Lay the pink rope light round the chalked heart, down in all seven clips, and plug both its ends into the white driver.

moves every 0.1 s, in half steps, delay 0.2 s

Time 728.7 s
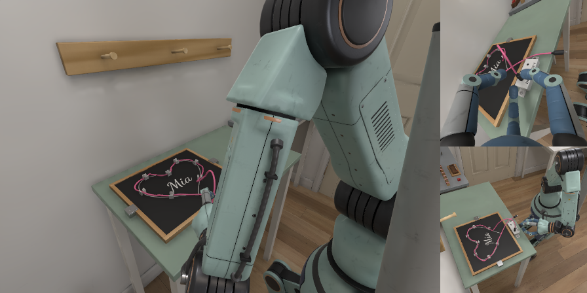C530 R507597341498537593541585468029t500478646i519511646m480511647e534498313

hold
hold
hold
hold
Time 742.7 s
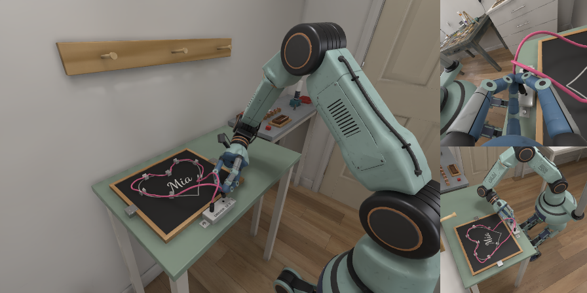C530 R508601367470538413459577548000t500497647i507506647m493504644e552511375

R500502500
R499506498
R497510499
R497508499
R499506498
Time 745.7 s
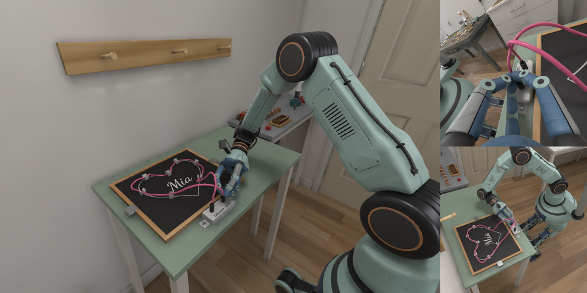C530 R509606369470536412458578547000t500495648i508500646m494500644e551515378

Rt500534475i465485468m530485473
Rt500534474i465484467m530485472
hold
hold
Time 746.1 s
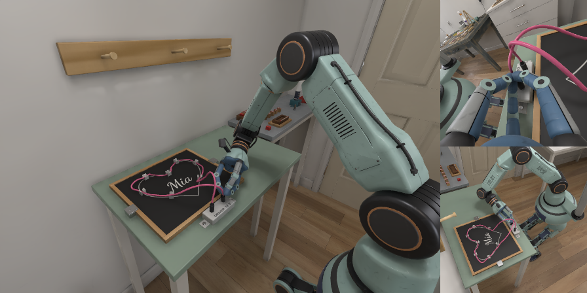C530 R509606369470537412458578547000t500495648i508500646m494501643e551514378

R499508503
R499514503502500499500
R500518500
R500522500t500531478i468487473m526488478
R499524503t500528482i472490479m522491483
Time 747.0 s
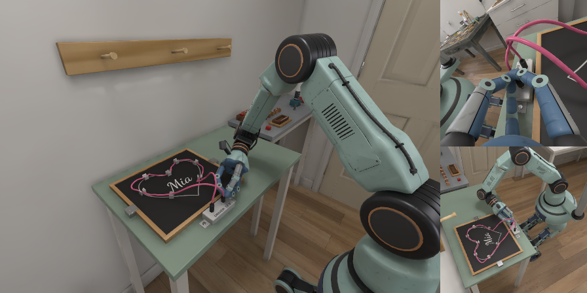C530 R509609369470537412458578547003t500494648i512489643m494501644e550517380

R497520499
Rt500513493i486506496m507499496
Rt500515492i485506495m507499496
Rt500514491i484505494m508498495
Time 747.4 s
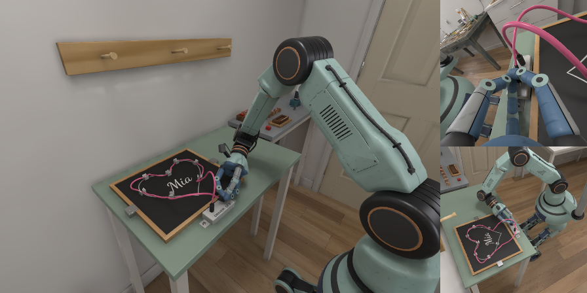C530 R509611369470538412459578548001t500494649i511492644m495500644e550517380

Ri483505494m509498495
Rt500515491i484502493m510498494
R500504500t500510493i487504495m506500496
R501494504t500498497i498510500m496506501
R502488506503504501500t500486499i508517503m487511503
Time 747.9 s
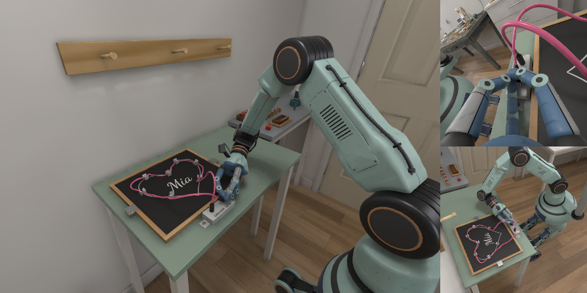C530 R509611369470539413459578548001t500493648i511491643m495500643e550517380

R503484505505508497500t500483500i511518503m485511503
R501484502510516493500
R499488498515520490500t500494500i505507501m494503501
R499490498516524487500i501504501
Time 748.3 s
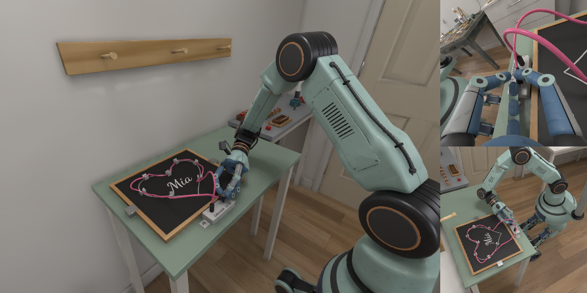C530 R509608370466543417465576554026t500478647i519507646m482511646e553512377

R497492499517524486500i499502501
R496494498517524486500m501499500
R496494493517524486500i499500500
R495494492517524486500
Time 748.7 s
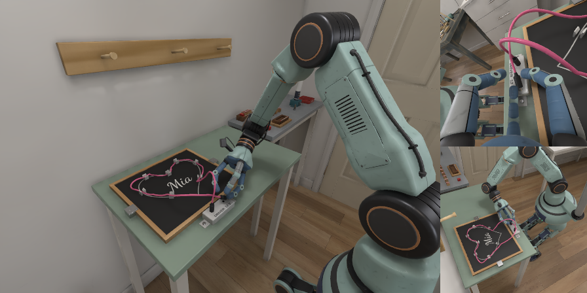C530 R508607370456556430483571568030t500477647i520511647m480512647e557502368

R493496490517524486500
R497498492512516492500
hold
hold
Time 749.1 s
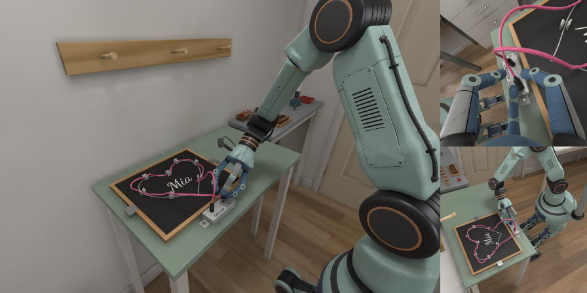C530 R507606369452567444500564577029t500477647i520511647m481511646e561495359

hold
hold
hold
R499498498514508496500
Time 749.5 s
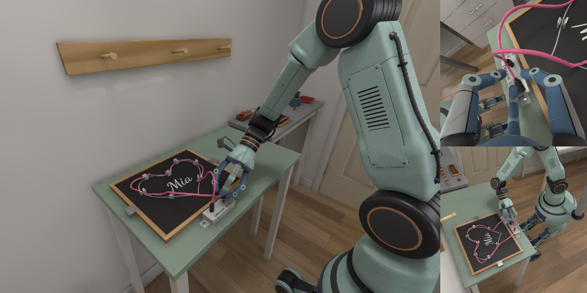C530 R507606369451567445500564577029t500477647i520511647m481511646e562495358

R501496497526514493500
R502494492531516492500
R500496493531518492500
R498500494531518492500
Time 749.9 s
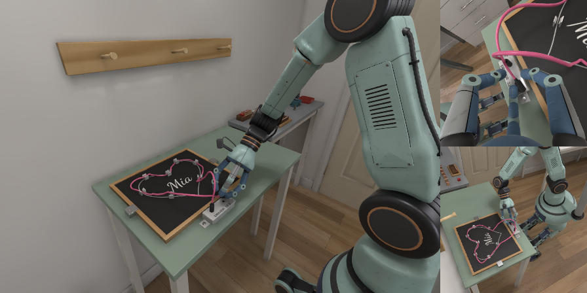C530 R507606369450575457508553584029t500477647i520511647m481511646e566490349

R498502489531516492500t500501500
R498502489526514493500
R497504492520510494500
R496506498511506498500
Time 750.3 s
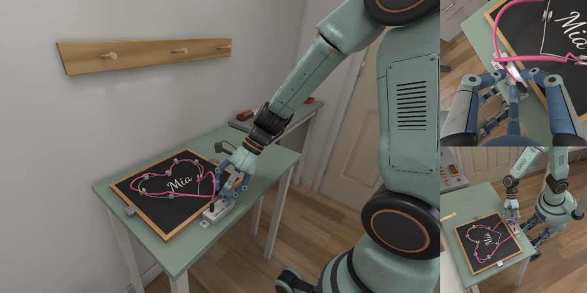C530 R507606367451585484523531592029t500478647i520511647m481511646e572485338

R496506501
hold
hold
hold
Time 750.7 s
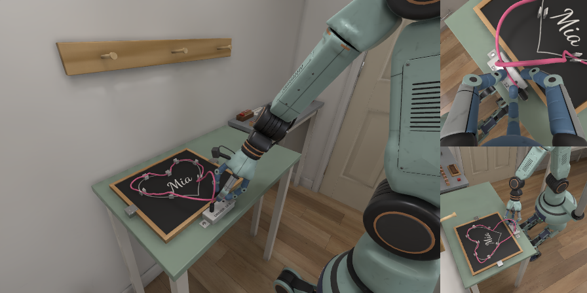C530 R506607367451587489526527593029t500478647i520511647m481511646e573485337

hold
R503500498506500487500
R507500496512502475500
R506502498517502472500
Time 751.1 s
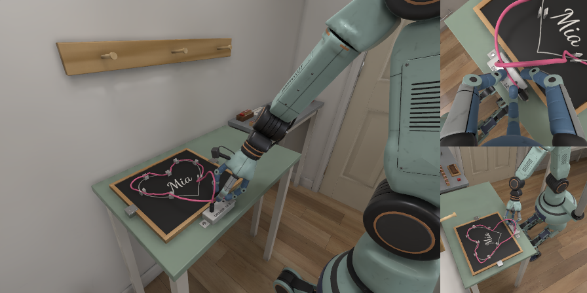C530 R506607367452587489526526593028t500478647i520511647m481511646e573484336

R507504503517502472500
R507506507516504473500
R508510509516504473500
R507512507514502477500
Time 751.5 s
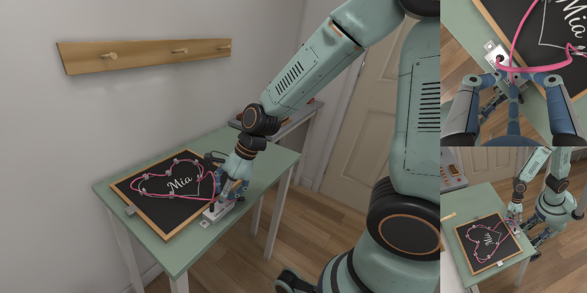C530 R509608367474596502532507594028t500478647i520511647m481511646e573484335

R503514508512502482500
R501514504508502490500
R501510502
R500506500
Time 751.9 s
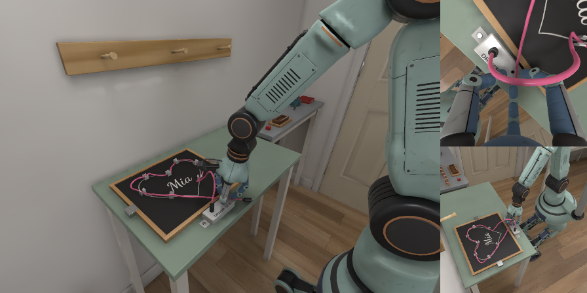C530 R510611369486598510534495594028t500478647i520511647m481511646e569485337

Rm499501501
hold
hold
R508476502t500503499i495497498m503499499
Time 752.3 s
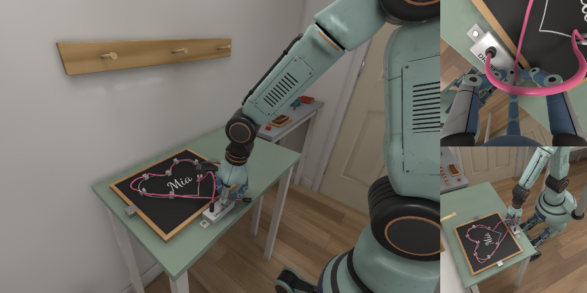C530 R510612369487599511534494594028t500478647i520511647m481511646e569486337

R516448502t500513494i483490491m516491492
R518424502t500505498i494496497m506497497
R513416501t500513494i483491491m517490491
R496412501496498498500t500499501i500500501m499500501
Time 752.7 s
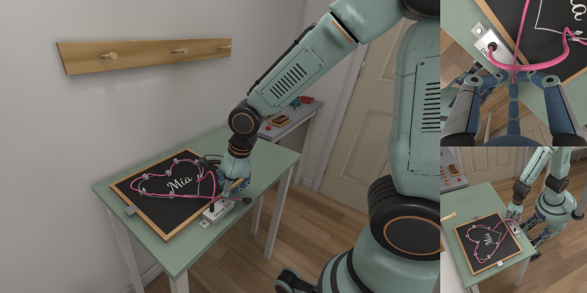C530 R513602369487598511534494594007t500486643i509505642m491506642e577483332

R475414502492496495500t500508497i489494495m510494495
R443432504488494493500t500491505i510507506m490506506
R415460505486492493500
R397490507483492492500
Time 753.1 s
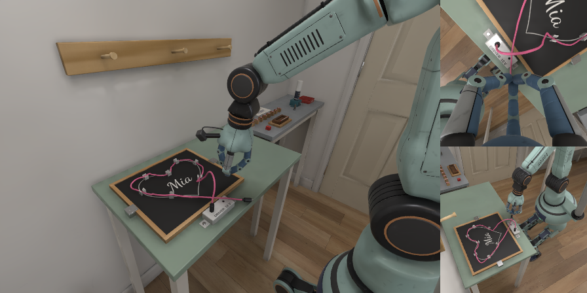C530 R508584369489599506531498595001t500489643i506503642m493503642e581482330

R397516507481492493500
R405538507484492494500
R418552506487494494500
R437566505489496498500i501500500
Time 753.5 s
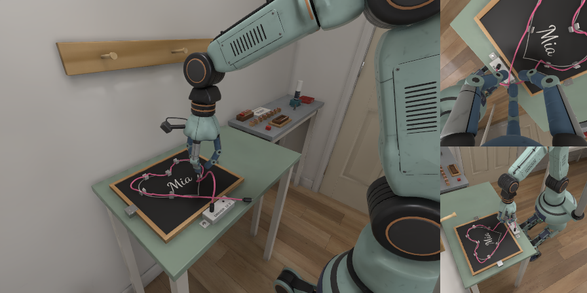C530 R486585371495600493525508596021t500481647i516510646m484509646e560489341

R459574507494498499500
R476580506
R486576504
R495546503
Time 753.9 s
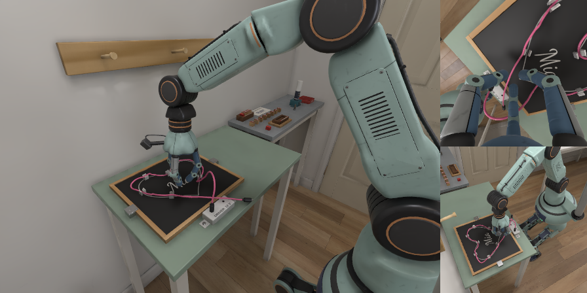C530 R476601372498599488524513596022t500481647i516510646m484509646e545499347

R499514503
hold
hold
R501516497498498501500
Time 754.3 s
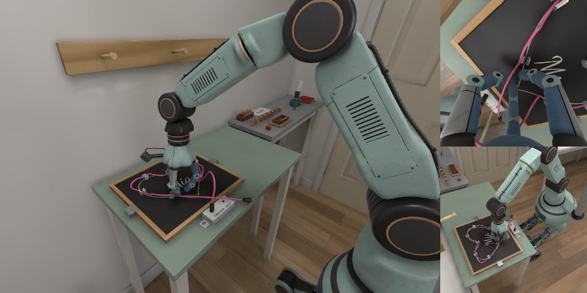C530 R475607372497599488524512596022t500481647i517510646m484509646e543501349

R502530496
R501528497500498500500
R499518498
R502510499
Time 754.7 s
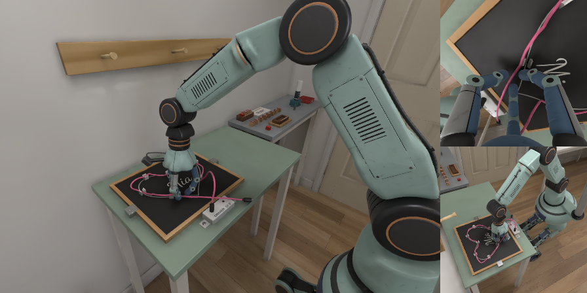C530 R475611372497599487522513597022t500481647i517510646m484509646e541502349

R502506499
hold
hold
hold
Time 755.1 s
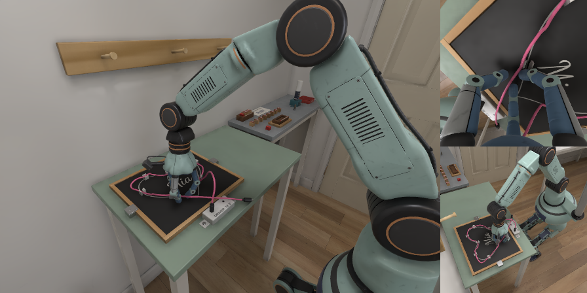C530 R475613372497599487522513597022t500481647i517510646m484509646e541502350

Rt500505500i496498500m504498500
R501498502
Rt500505500i496498500m504498500
R500498500t500505500i496497500m505498500
Rt500505500i496497500m504498500
Rt500505500i496497500m505498500
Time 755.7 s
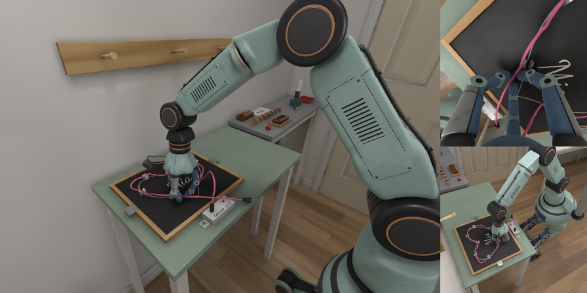C530 R475613372497599487522513597012t500487647i512507647m488507647e541502350

Rt500506500i495497500m505497500
Rt500507499i494497499m506496499
Rt500508499i493496499m507495499
Rt500503498i492495498m504497498
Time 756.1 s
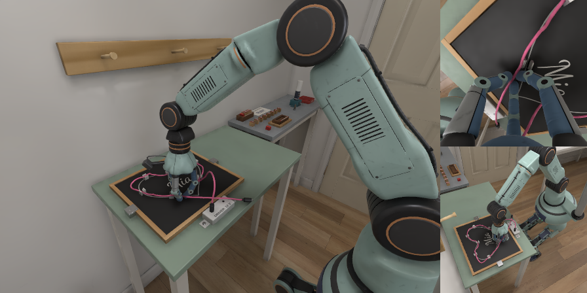C530 R475613372497599487522513597008t500489648i511507648m489507648e541502350

Rt500514493i484490491m516490491
Rt500524486i473484480m528483480
Rt500531480i466480469m535479470
hold
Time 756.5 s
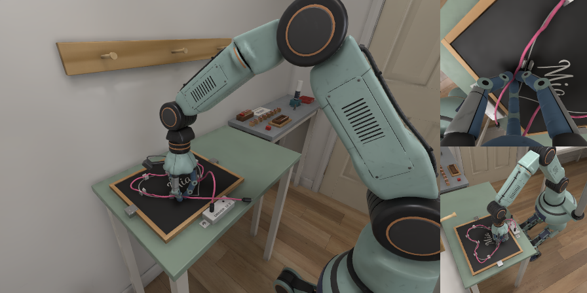C530 R475613372497599487522513597004t500491648i509506649m492506648e541502350

Rm532479471
R500494500
R503488501
R507488503
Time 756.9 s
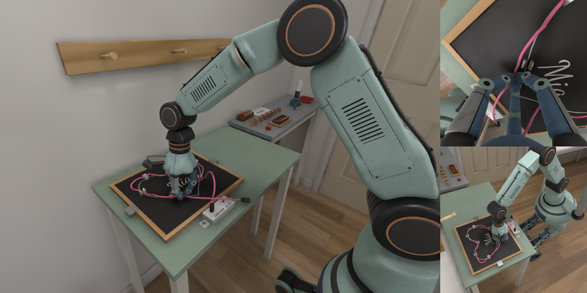C530 R475612372497599487522513597000t500494647i508506648m496506647e541502349

R512492507m529480473
R514496510500496500500
R515500512500490500500
R512504511500490500500
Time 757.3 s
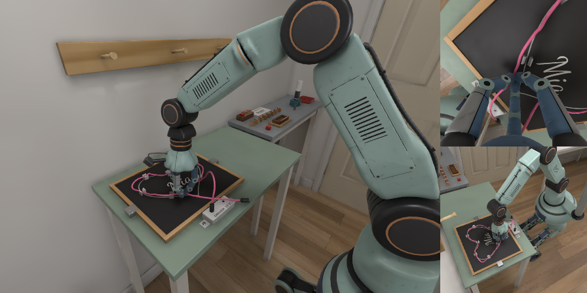C530 R477610373497599487522513597000t500494647i508506648m496506646e543501349

R511506510500492500500
R507506507
hold
hold
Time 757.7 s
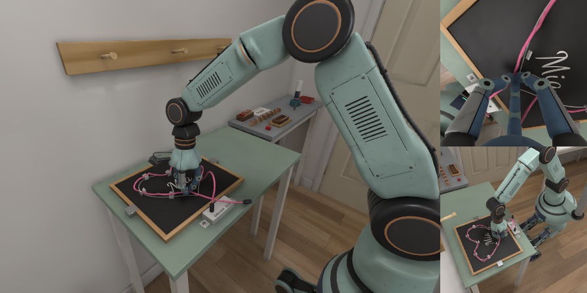C530 R479611375498599487516513598000t500494647i508506648m496506646e543501350

hold
hold
hold
R499500503508496497500
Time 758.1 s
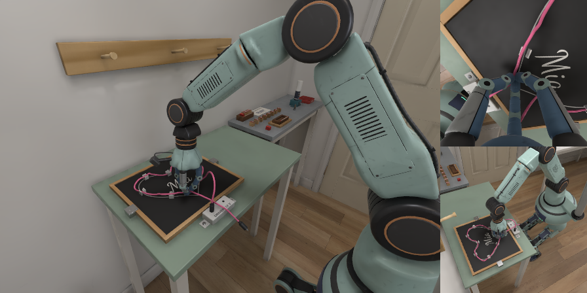C530 R479611375498599487516513598000t500494647i508506648m496506646e543501350

R501502504515492497500
R499508503518492498500
R499510503518494498500
R499512503
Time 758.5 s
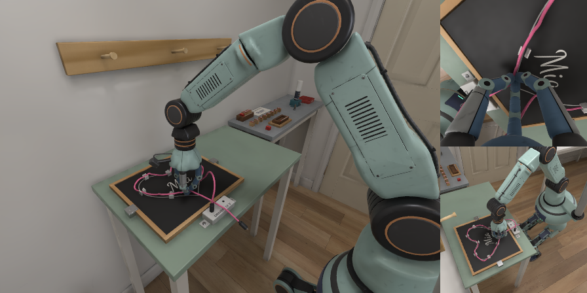C530 R479612376499600494512506599000t500495647i508506648m497506646e543501349

R500510500504498499500
R500506500
Ri468480471
hold
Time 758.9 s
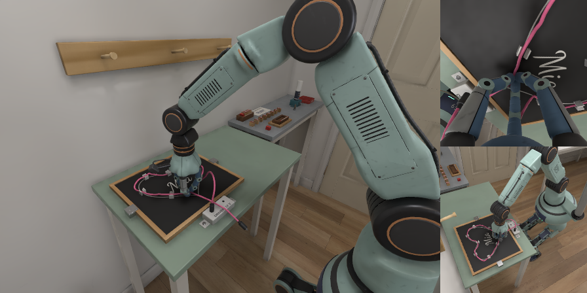C530 R479614377500600501510499600000t500495647i507506648m497506646e542501348

hold
Rt500523484i471482474m525482477
Rt500509492i485490487m511490489
Rt500492498i503501496m493500498
Rt500486500i510505499m486504501
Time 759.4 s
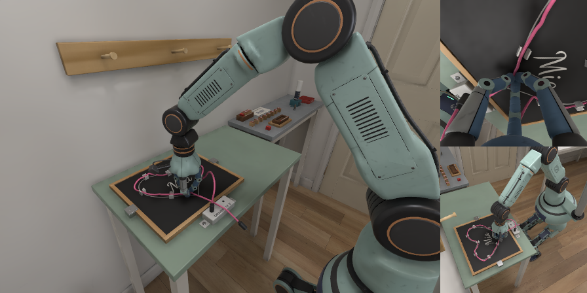C530 R479614377500600501510499600000t500494647i508505648m497506646e542501348

Rt500486501i510506500m485504502
Rt500489501i509505501
Rt500497501i504502501m496502501
Rt500501500i501500500
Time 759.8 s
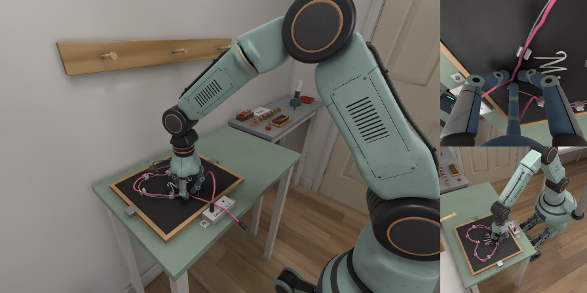C530 R479614377500600501510499600024t500479646i517510646m482510647e542501348

hold
Ri499499500m501500500
R500498500i499500500
hold
R501496497
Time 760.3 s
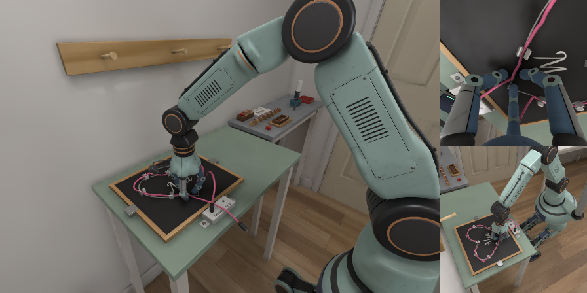C530 R479614377500600501510499600025t500480646i518510646m482510647e542501348

R501494497
R501490497
R499482498
R487480494500496500500
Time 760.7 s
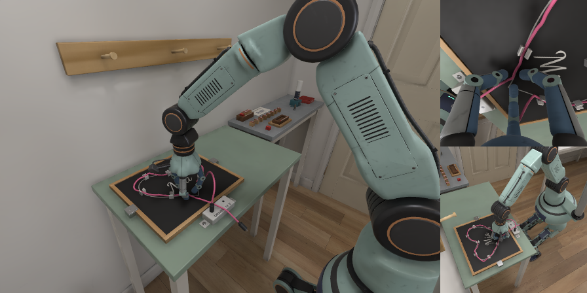C530 R479612376500600501510499600025t500480646i517510646m482510647e543500348

R466486491500490500500
R447496489500484500500
R441504486500482500500
R454508487500486500500
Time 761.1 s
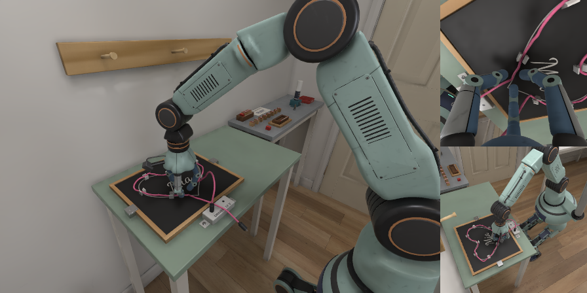C530 R471610374500600501501499600025t500480646i517510646m482510647e540502347

R478506493500492500500
hold
hold
R482484516500502500500
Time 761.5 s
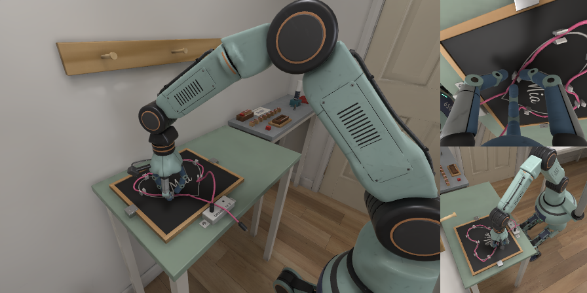C530 R467611373501600501496499600025t500480646i517510646m482510647e536505347

R462472534499504498500
R454480542498510497500
R452496543498514497500
R453502545499514496500
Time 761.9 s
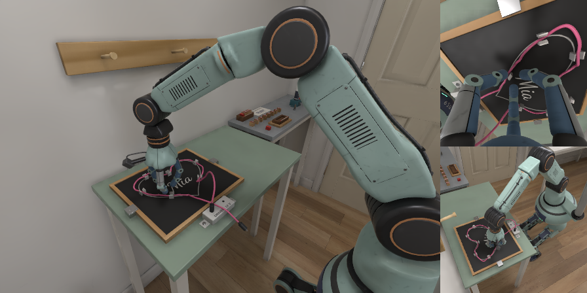C530 R460606378502600500500500600025t500480646i517510646m482510647e532509349

R453502545499516496500
R454502542499514498500
R457502540500514500500
R460502538501514502500
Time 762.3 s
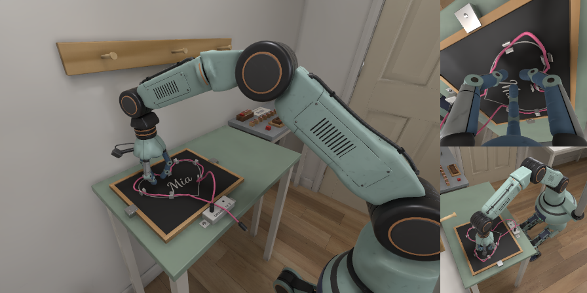C530 R449606389505600499512501599025t500480646i517510646m482510647e523522354

R459504536502512503500
R459512536503508505500
R459518536504506507500
R475514524
